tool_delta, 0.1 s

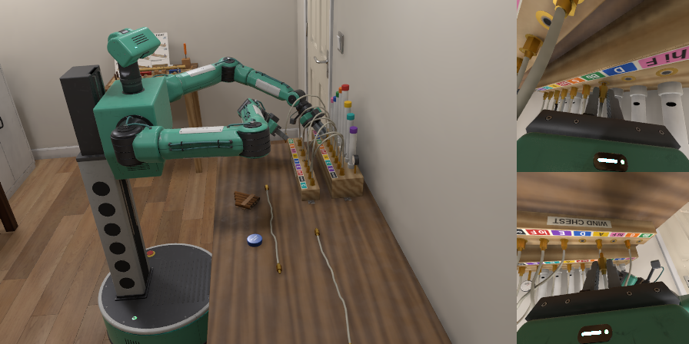R 59 762 1657, 64 71 29, -40 -1 92, 15. L 243 808 1745, 56 68 -48, 67 -2 74, 15. Base. Camera 921, -3 49 87, 100 6 0

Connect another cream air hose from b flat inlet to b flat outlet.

R500500501500500500485 L505500504500502500485 B500500500
